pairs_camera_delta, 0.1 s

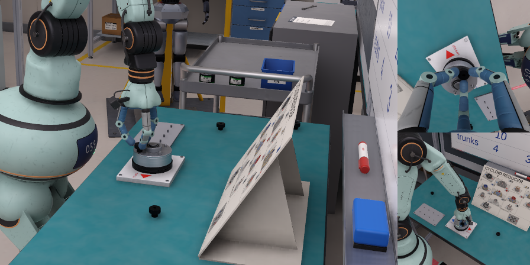R -141 19 1587, -5 94 34, -38 -34 86, 22, tips 0 -19 147, 16 10 147, -16 9 147. Base. Camera 656, 5 -94 -34

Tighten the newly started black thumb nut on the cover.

position x=+0 y=+0 z=+0 rotation rx=+0.0 ry=+0.2 rz=+0.1 grip=-12 thumb thumb_x=+0 thumb_y=+6 thumb_z=-3 index index_x=-7 index_y=-4 index_z=-4 middle middle_x=+7 middle_y=-4 middle_z=-4 | base forward=+0 left=+0 turn_left=+0.0
